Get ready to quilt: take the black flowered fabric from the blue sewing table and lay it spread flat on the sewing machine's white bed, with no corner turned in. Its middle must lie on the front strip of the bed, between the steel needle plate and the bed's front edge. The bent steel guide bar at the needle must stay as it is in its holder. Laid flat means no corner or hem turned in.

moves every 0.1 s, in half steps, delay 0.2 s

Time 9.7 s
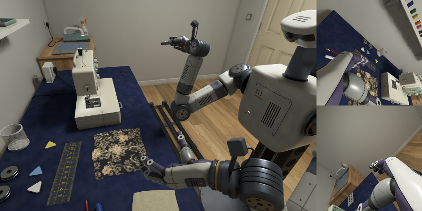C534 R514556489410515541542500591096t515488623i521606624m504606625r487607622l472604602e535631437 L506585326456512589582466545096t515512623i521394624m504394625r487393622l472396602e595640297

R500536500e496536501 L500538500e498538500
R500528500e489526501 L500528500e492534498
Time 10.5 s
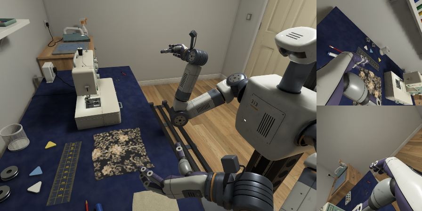C534 R515564489410515541542500591096t515488623i521606624m504606625r487607622l472604602e533639437 L506594326456512589582466545096t515512623i521394624m504394625r487393622l472396602e594650296

L500500500m500501500
Li498500500m500515500r500508501l500501501
Li496500500m500547485r500538496l502520507
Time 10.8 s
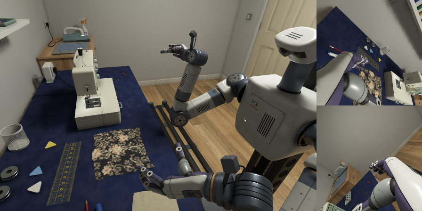C534 R514564489410516541542500591096t515488623i521606624m504606625r487607622l472604602e534639437 L506594326456512589582466545096t515512623i521394624m504394625r487393622l472396602e594650296

Li495500500m501555465r502563471l505552498
Lm502542453r502554450l507562471
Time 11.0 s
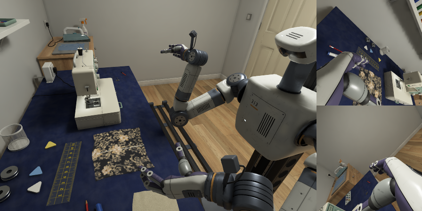C534 R514564489410516541542500591096t515488623i521606624m504606625r487607622l472604602e534639437 L506594326456512589582466545093t515512623i519394624m504414624r487407623l472401605e594650296

Li498500500m502518464r502527451l505541452
Lr501505473l502514464
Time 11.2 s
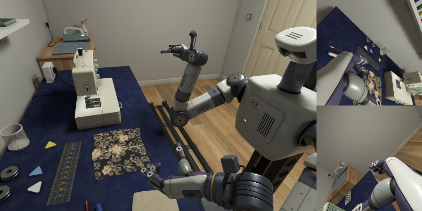C534 R514564489410516541542500591096t515488623i521606624m504606625r487607622l472604602e534639437 L506594326456512589582466545074t515512623i516395624m505451592r489455595l477448600e594649296

Ll500499485
Lr500499497l501500497
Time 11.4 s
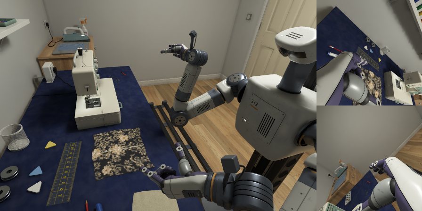C534 R514564489410516541542500591096t515488623i521606624m504606625r487607622l472604602e534639437 L506594326456512589582466545072t515512623i516395624m506456576r490460569l478462566e594649296

Rm500499500 Lr500500498l501500498
Ri498500500m500485500r500492501l500499501 Lr500500499
Ri496500500m500453485r500462496l502480507 Ll500500498
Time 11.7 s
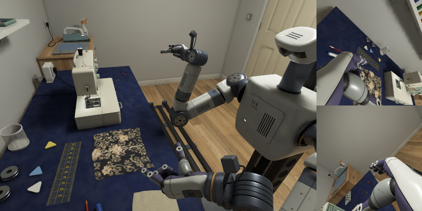C534 R514564489410516541542500591096t515488623i521606624m504606625r487607622l472604602e534639437 L506594326456512589582466545072t515512623i516395624m506457575r490460567l479461563e594649296

Ri495500500m501445465r502437471l505448498 Ll500500498
Rm502458453r502446450l507438471
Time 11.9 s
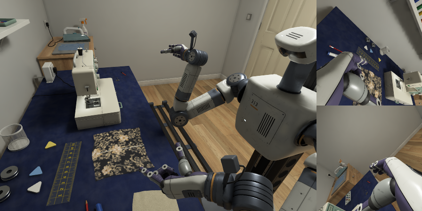C534 R514564489410516541542500591093t515488623i519606624m504586624r487593623l472599605e534639437 L506594326456512589582466545072t515512623i516395624m506457575r490460566l479461562e594650296

Ri498500500m502482464r502473451l505459452 Ll500500499
Rr501495473l502486462
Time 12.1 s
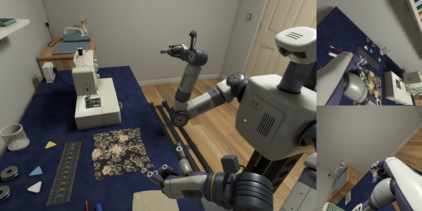C534 R514564489410516541542500591074t515488623i516605624m505549592r489544595l477552600e534639437 L506594326456512589582466545072t515512623i516395624m506457575r490460566l479461561e594650296

Rl500500482
Rr500501497
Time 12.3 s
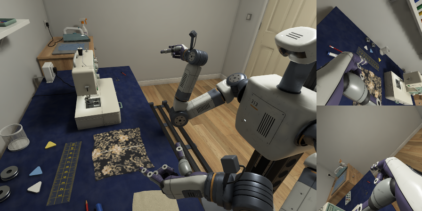C534 R514564489410516541542500591071t515488623i516605624m506544576r490540569l478538565e534639437 L506594326456512589582466545072t515512623i516395624m506457575r490460566l478461560e594650296

R492510492501496496500t500511501i500489501r500501498 L495506503498498500500t500489501i500511501
R477528476502486490500l501500499 L487514509493496496500t500488501
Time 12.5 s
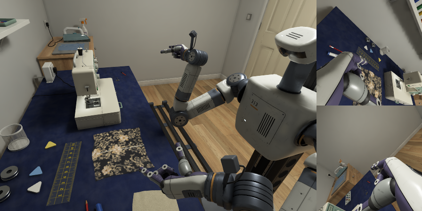C534 R514564489410516541542500591072t515488623i516605624m506543575r490540567l478539561e534639437 L506594326456512589582466545072t515512623i516395624m506457575r490460566l478461560e594650296

R463544459504478485500t500514501i500487501 L477524517487492493500t500486501i500513501
R453554451504474483500t500512500i500487500 L472530522486490492500t500488500i500513500
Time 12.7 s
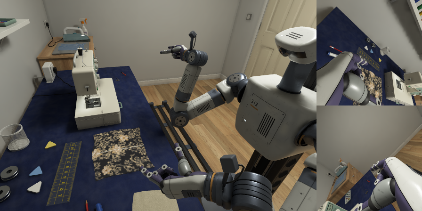C534 R512567487409518538538498593058t515496624i516596625m506543575r490540566l479539560e535641436 L505595327455515588581466547058t515504624i516404625m506457575r490460566l478461560e594649297

R449558448505470481500t500513500i500487500e539544485 L469534525484488492500t500487500i500513500
R448560445505470479500t500513500i500488500e538542489 L466536526482488491500t500488500i500512500
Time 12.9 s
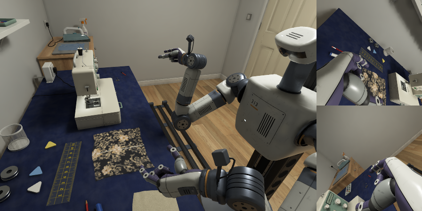C534 R507573481407523529529494596048t515503625i516589625m506543575r490540566l479539560e539646434 L502598329452521585579467552048t515497624i516411625m506457575r490460566l478461560e592649297

R448560445505470479500t500511500i500491500m500500499r500500499l500501499e536538489 L466536526482488491500t500489500i500509500m500500499r500500499l501500499
R446562445505468479500t500502500i500497500r500499500e536534487 L466536526482488491500t500498500i500503500r500499500
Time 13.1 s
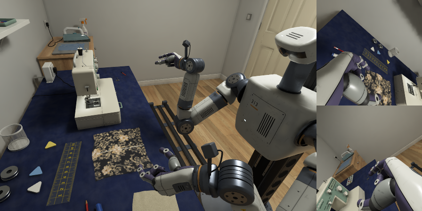C534 R502579475407530520518491598036t515511624i516581625m506543575r490540566l479539560e543650433 L498602332450528582575468557036t515489624i516419625m506457575r490460566l478461560e591648298

R446562445505468479500t500502500i500495500r500499500e536530489 L464538526482488489500t500499500i500503500
R446562445505470479500t501516497i501482497m500500498r500500498l500500499e533528498 L464536526482488489500t501485497i501516497m500500498r500500498l500499498
